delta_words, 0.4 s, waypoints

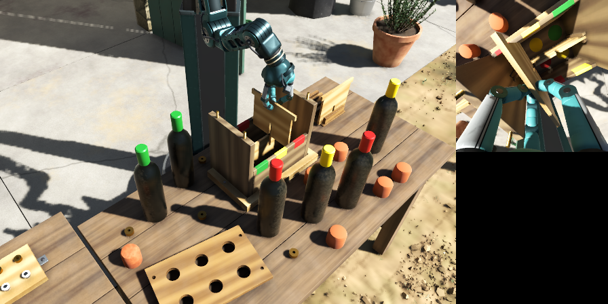R 147 786 976, -1 100 -1, -94 -1 33, 2, tips 0 -6 149, 13 8 152, -5 3 151. Base. Camera 1037, 0 72 70, 100 0 0

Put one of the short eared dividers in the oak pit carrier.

R down 46 tipaway 0 open 19t500518488i469483477m528484475 B500500500
